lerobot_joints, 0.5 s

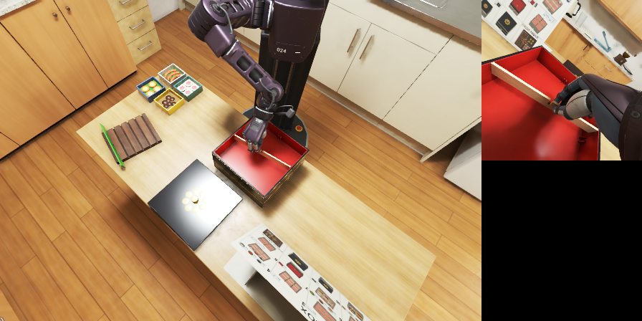R joints 119 20 -131 112 65 -65 127, 526 -56 118, 8 10 -99, 90 -43 3, 0, tips 12 33 105, 20 46 105, 5 46 105, -8 35 49, -18 34 45. Torso joints 593. Base. Camera 976 -43 879, -46 -7 -89, -18 98 2
{"j1.pos": 119.5, "j2.pos": 19.7, "j3.pos": -130.7, "j4.pos": 111.8, "j5.pos": 64.8, "j6.pos": -64.8, "j7.pos": 127.0, "grip.pos": 0, "thumb_x.pos": 12.2, "thumb_y.pos": 33.1, "thumb_z.pos": 104.7, "index_x.pos": 20.1, "index_y.pos": 45.7, "index_z.pos": 105.3, "middle_x.pos": 5.2, "middle_y.pos": 46.4, "middle_z.pos": 105.2, "ring_x.pos": -8.2, "ring_y.pos": 35.1, "ring_z.pos": 49.4, "little_x.pos": -18.1, "little_y.pos": 33.8, "little_z.pos": 45.2, "t1.pos": 593.3, "forward.pos": 0.0, "left.pos": 0.0, "turn_left.pos": 0.0}

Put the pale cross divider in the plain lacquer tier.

{"j1.pos": 119.0, "j2.pos": 18.2, "j3.pos": -130.1, "j4.pos": 110.3, "j5.pos": 67.6, "j6.pos": -67.5, "j7.pos": 129.1, "grip.pos": 0, "thumb_x.pos": 12.6, "thumb_y.pos": 40.2, "thumb_z.pos": 102.6, "index_x.pos": 18.7, "index_y.pos": 41.9, "index_z.pos": 103.8, "middle_x.pos": 4.9, "middle_y.pos": 42.9, "middle_z.pos": 103.8, "ring_x.pos": -8.2, "ring_y.pos": 34.7, "ring_z.pos": 49.7, "little_x.pos": -17.7, "little_y.pos": 33.3, "little_z.pos": 45.6, "t1.pos": 593.3, "forward.pos": 0.1, "left.pos": -0.1, "turn_left.pos": 0.0}
